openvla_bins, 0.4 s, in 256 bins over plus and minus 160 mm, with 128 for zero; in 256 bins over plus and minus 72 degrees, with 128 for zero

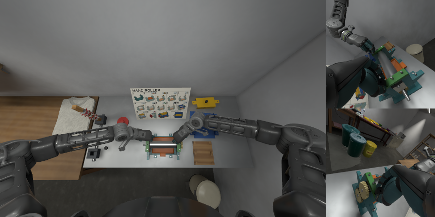R 106 202 728, 0 37 93, -80 56 -22, 16, tips 15 30 124, 24 61 125, 6 63 125, -10 42 56. L -105 201 729, 1 35 94, -100 0 1, 16, tips 15 -30 124, 24 -61 125, 5 -61 125, -10 -42 57. Base. Head 0 69. Camera 1722, 0 -36 -93

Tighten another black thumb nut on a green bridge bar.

128 128 128 128 147 179 5 128 128 128 128 128 128 128 128 128 128 128 128 127 128 128 128 148 178 3 128 128 128 128 128 128 128 128 128 128 128 128 128 128 128 128 128
